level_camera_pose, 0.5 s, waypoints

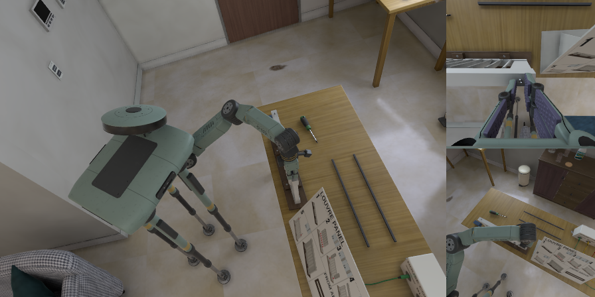R 9 1101 617, 0 100 0, 12 0 -99, 15. Base. Camera 2170, -21 79 58, 97 26 0
R502775404500600500512500401015 B500500500

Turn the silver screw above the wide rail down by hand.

R503775403500600500596500472015
